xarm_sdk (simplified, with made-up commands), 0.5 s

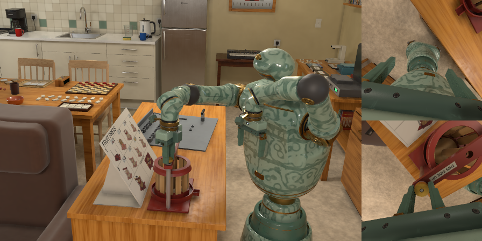R 603 -8 220, 1 -1 -100, -86 -50 0, 28. L 288 73 226, 0 0 -100, 0 -100 0, 110. Base. Camera 1204 1090 832, -48 -81 -35, -86 50 2
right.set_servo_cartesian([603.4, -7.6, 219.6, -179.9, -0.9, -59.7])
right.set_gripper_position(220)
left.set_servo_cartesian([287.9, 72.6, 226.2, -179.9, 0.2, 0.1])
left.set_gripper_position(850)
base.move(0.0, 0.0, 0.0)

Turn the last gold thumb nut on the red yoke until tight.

right.set_servo_cartesian([602.9, -6.7, 219.9, -179.3, 0.1, -124.0])
right.set_gripper_position(9)
left.set_servo_cartesian([287.7, 72.8, 226.4, -179.9, 0.2, 0.1])
base.move(0.1, 0.1, 0.0)
